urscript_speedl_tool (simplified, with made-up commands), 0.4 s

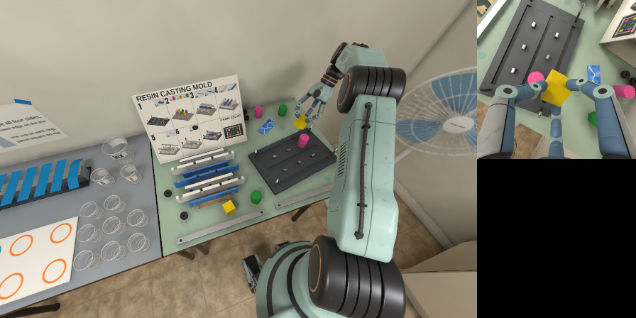R 283 569 584, -39 86 -32, -40 15 90, 34, tips 0 -24 144, 23 12 145, -23 12 145. Base. Camera 1515, 0 84 54, 100 0 0

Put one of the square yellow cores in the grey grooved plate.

speedl(in_tool([0.065, -0.206, 0.093, 0.30, 0.92, 0.01]), a=5)
rq_move(220)
set_thumb([0.000, 0.000, 0.000])
set_index([0.000, 0.000, 0.000])
set_middle([0.000, 0.000, 0.000])
set_base([0.000, 0.000, 0.000])
